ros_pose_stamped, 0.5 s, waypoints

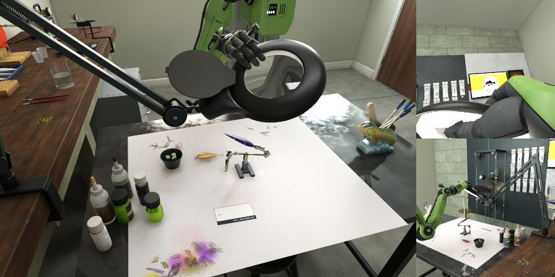R 574 -215 364, 86 37 -36, 52 -54 67, 35, tips 57 23 121, 21 74 126, 5 72 123, -13 80 121. Camera 1137 -439 582, -80 13 -58, 18 98 -3
pose: {position: {x: 0.5745, y: -0.2145, z: 0.3643}, orientation: {x: 0.681, y: 0.468, z: 0.553, w: 0.110}}
gripper: {position: 0.0351}
thumb: {thumb_x: 0.0568, thumb_y: 0.0228, thumb_z: 0.1211}
index: {index_x: 0.0211, index_y: 0.0738, index_z: 0.1255}
middle: {middle_x: 0.0045, middle_y: 0.0721, middle_z: 0.1231}
ring: {ring_x: -0.0129, ring_y: 0.0799, ring_z: 0.1207}

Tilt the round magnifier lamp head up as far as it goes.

pose: {position: {x: 0.5713, y: -0.2173, z: 0.3616}, orientation: {x: 0.696, y: 0.439, z: 0.565, w: 0.068}}
gripper: {position: 0.0218}
thumb: {thumb_x: 0.0603, thumb_y: 0.0535, thumb_z: 0.1100}
index: {index_x: 0.0211, index_y: 0.0740, index_z: 0.1256}
middle: {middle_x: 0.0044, middle_y: 0.0619, middle_z: 0.1210}
ring: {ring_x: -0.0134, ring_y: 0.0657, ring_z: 0.1181}
